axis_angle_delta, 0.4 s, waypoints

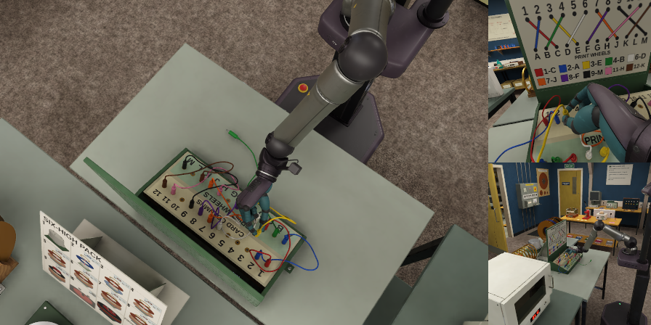R 714 105 981, 54 59 -61, 84 -45 31, 0, tips 15 37 124, 16 59 125, 7 45 63, -10 43 56, -22 42 51. Base. Camera 910 214 2192, -25 -20 -95, -60 80 -1

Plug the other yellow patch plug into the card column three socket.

position: 3.4 0.0 -2.9; rotation: 0.89 -0.39 -0.25 8.0; gripper: 0.0; thumb: 0.1 1.2 -0.4; index: 0.2 -1.3 -0.5; middle: 0.0 0.0 0.0; ring: 0.0 0.0 0.0; little: 0.0 0.0 0.0
base: 0.0 0.0 0.0
